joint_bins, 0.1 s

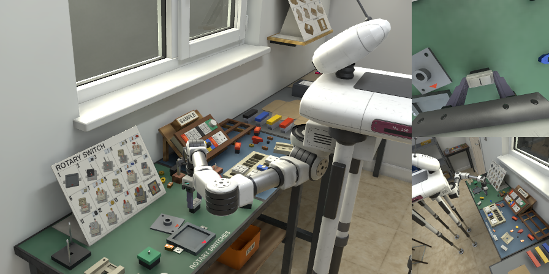R joints -71 89 95 125 93 87 129, 631 59 40, 0 0 -100, -5 -100 0, 54. Torso joints 662. Base. Camera -72 1303 971, 43 -80 -42, -88 -48 3

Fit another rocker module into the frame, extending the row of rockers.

128 129 126 128 126 129 128 102 128 128 128 128
